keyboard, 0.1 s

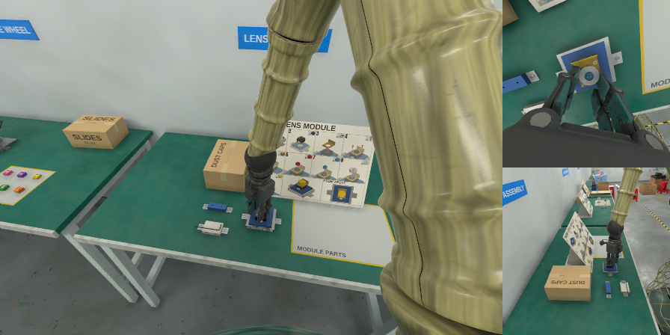R 26 600 475, 0 100 -1, 71 -1 -70, 32. Base. Camera 667, 0 65 76, 100 0 0

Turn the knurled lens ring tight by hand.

> d3 s2 q10 z10
